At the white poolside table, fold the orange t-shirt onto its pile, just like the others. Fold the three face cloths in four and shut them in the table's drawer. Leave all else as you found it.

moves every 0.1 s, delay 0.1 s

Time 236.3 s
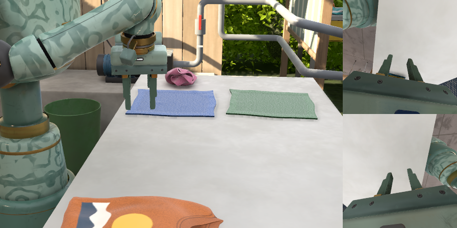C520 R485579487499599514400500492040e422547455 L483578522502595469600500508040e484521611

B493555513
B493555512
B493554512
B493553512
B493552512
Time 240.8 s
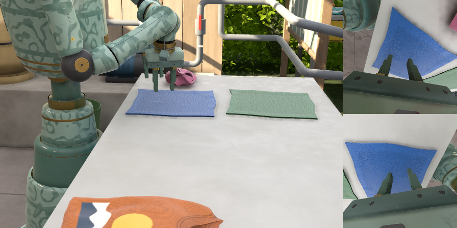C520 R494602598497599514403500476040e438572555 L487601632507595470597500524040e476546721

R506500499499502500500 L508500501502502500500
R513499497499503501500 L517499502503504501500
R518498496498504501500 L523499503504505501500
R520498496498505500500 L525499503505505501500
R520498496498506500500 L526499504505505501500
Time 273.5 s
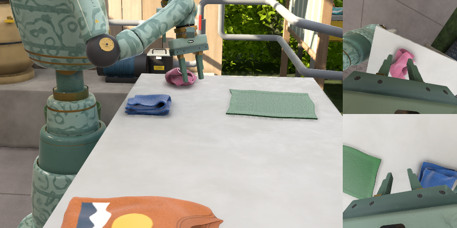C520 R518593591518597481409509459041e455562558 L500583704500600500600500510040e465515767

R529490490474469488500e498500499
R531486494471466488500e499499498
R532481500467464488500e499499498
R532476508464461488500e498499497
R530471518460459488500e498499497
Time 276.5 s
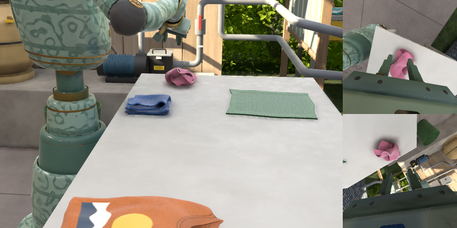C520 R500574650497568574405475520041e474538542 L500583704500600500600500510040e465515767

R506515472482493492500e504493498
R506511475485494493500e503494498
R506508479487495494500e503495499
R504506483489496495500e503496499
R503504487492498496500e502498499
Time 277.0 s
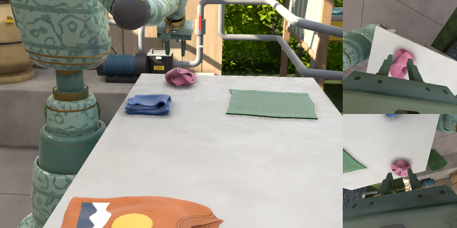C520 R503582636501587550401495512041e476534541 L500583704500600500600500510040e465515767

R503502491495499497500e501498499
Re500499500
R500500498499499500500
hold
hold
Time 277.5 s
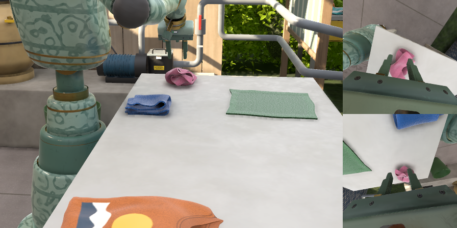C520 R504584632504591542400500509041e476533541 L500583704500600500600500510040e465515767

R500505506501500500500 L504497501497501500500
R500511513503500499497 L509494501495503500503
R501516517504500499500 L513493502493504500500
R501518518504501499500 L515493503492504500504
R501520519504501500500 L517492503491504500500
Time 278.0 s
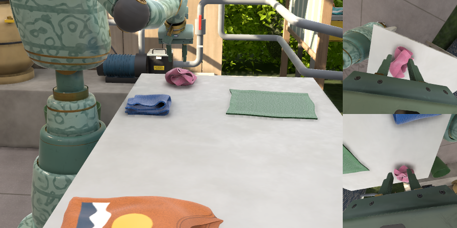C520 R504588636504589545400500509038e476537544 L503581705500600494600500506043e464515768

R501521519504500500500 L517492502491505500500
R501521519504500499500 L517493502491505500500
R501520519505500499500 L517493503491505500504
R501519519505500499500 L517493503491505500500
R502519517504500499500 L516495503492504500500
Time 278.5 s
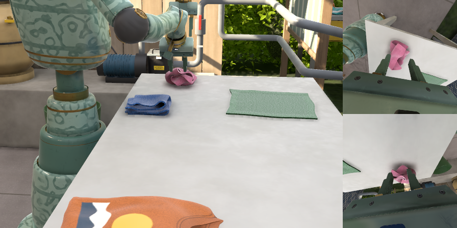C520 R505599647504585552400500509038e475546551 L513577706499597478600501497049e462516769

R501518515504500499500 L515496502493504500500
R501515513 L513496501494503500500
R500508508502500500500 L507497500496502500500
hold
L500500500500500499500
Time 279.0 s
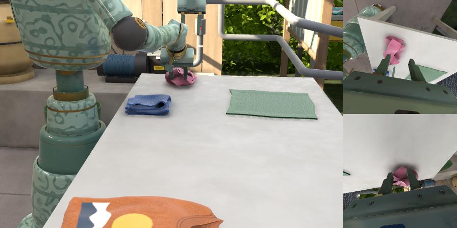C520 R505607654505582557400500509038e473551557 L520575707497594466600500491049e463517768

hold
hold
R501503502502501499500
R501506504505500499503 L499499500
R499508506506500499500
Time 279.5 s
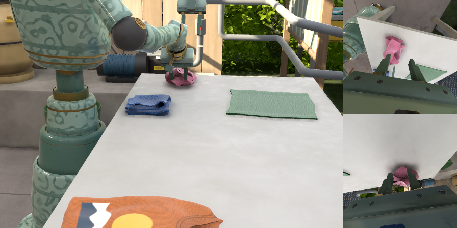C520 R506608654506581558400500510038e473552557 L520575707497594466600500491049e463517768

R499509507507500499500
R500509509508500499500
R500509509508500499500
R500508510508500499500
R500507511508500499500
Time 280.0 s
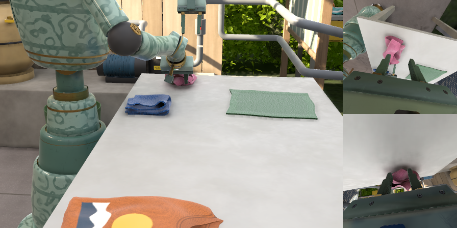C520 R506612659507573568400500509041e469555559 L520575707497594466600500491049e462517768

R501506511506500499500
R502506511
R501505512
R501503512
R500503510
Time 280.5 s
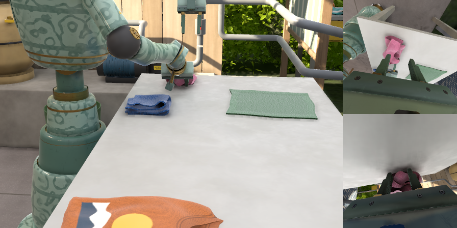C520 R506616665507567574400500509041e468558564 L520575707497594466600500491049e462517768

R500502508
R500501505
hold
hold
hold
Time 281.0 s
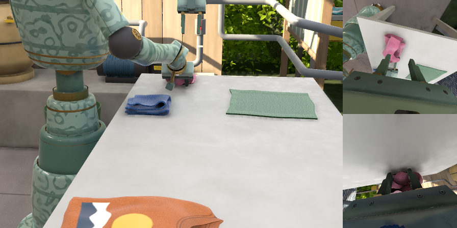C520 R506617668507567574400500509041e469559567 L520575707497594466600500491049e462517768

hold
R499499500501500500490
R499498499501500500490
R499497498501500500490
R498496497
R498496499501500499497
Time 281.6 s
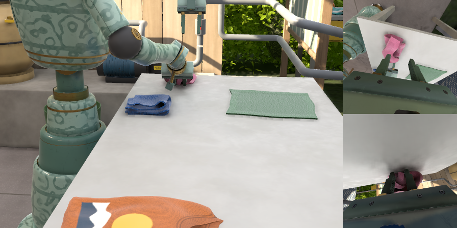C520 R506616668507566575400500509027e469559566 L520575707497594466600500491049e462517768

R500496501
R501497504
R501499507
R500500508
R500499508
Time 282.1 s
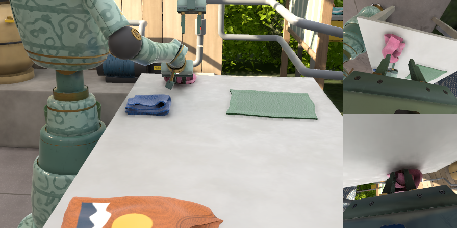C520 R506615669507566575400501509024e469559566 L520575707497594466600500491049e462517768

R501499507500500500503
R501500507
R500502505
R500503502500500500497
R500504500
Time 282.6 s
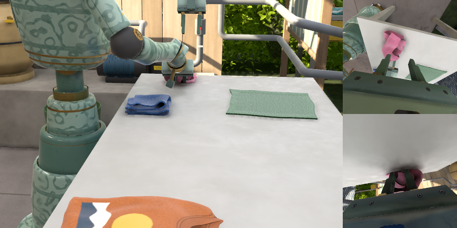C520 R506615673507565575400500509027e470560570 L520575707497594466600500491049e462517768

R500503500500501500496
R499502501
R499500501500500500503
R500500500
hold
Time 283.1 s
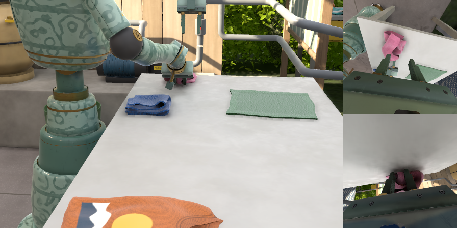C520 R506616673507566575400500509026e469560570 L520575707497594466600500491049e462517768

hold
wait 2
R499499500500500500493
R499500500
hold
R500500501
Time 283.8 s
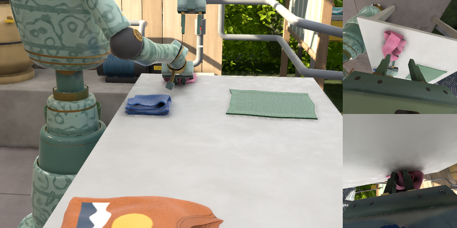C520 R506616673507566575400500509019e469560570 L520575707497594466600500491049e462517768

R500500501500500500495
hold
R500500500500500500494
hold
R500500501
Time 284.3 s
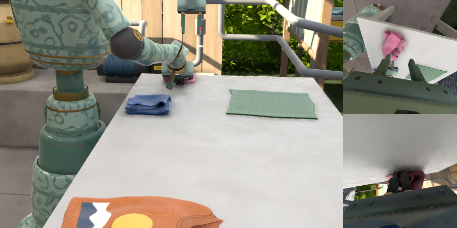C520 R506616673507565575400500509009e469560571 L520575707497594466600500491049e462517768

R500500501500500500497
hold
R499501501
hold
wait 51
R499497494
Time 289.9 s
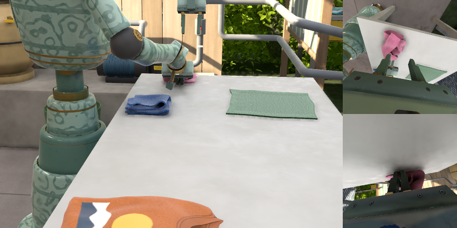C520 R506616674507565575400500510006e469560571 L520575707497594466600500491049e462517768

R499494488
R499490485
R499487484
R499484485
R500481487
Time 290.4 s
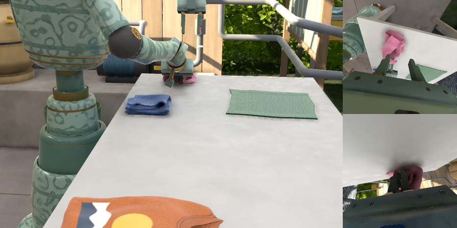C520 R506612667507566575400500510006e469558565 L520575707497594466600500491049e462517768

R500479488
R500478489499500500500
R500477490496500500500
R501475492494500501500
R501474493493500501500
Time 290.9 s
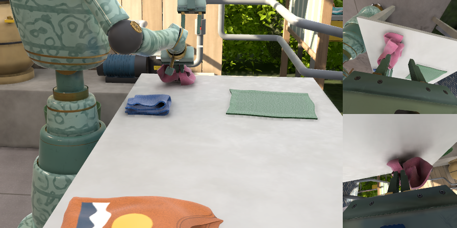C520 R506601661507568573400501510006e470553557 L520575707497594466600500491049e462517768

R501474494492500501500
R501473495492500501500
R501473496492500501500
R501473497492500501500
R501473498493500501500
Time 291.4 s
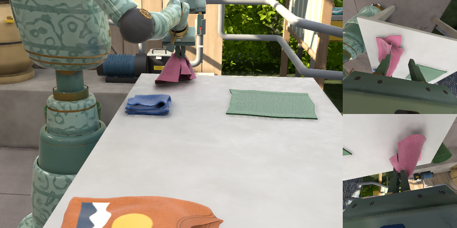C520 R507587658506578562400500510006e478546556 L520575707497594466600500491049e462517768

R501474499493500501500
R501475499493500501500
R501475499493499501500
R501476499493500501500
R500478499493500501500
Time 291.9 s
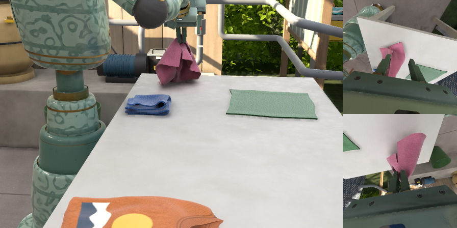C520 R508573657505586551400500509006e487536559 L520575707497594466600500491049e462517768

R500479500494500501500
R500481500495500501500
R501483500496500501500
R500489500497500500500e506494506
Re502500503
